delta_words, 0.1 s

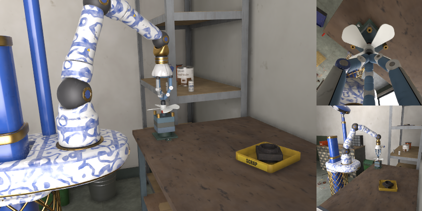R 11 232 1248, 0 100 0, 50 0 -87, 0, tips 0 -8 147, 6 3 148, -7 3 147. Base. Camera 420, -1 21 98, 100 5 0

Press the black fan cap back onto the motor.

R up 2 tipaway 0t500509496i488493493m511494494 B500500500
